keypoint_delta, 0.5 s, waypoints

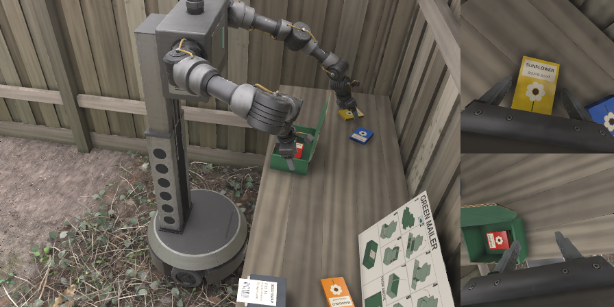R 244 987 1133, 30 94 14, -20 21 -96, 70. L 610 1130 1652, 44 88 15, 32 0 -95, 98. Base. Camera 1948, 0 65 76, 100 -1 0

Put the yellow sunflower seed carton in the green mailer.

R501501501 L500500500498501509503500492 B500500500
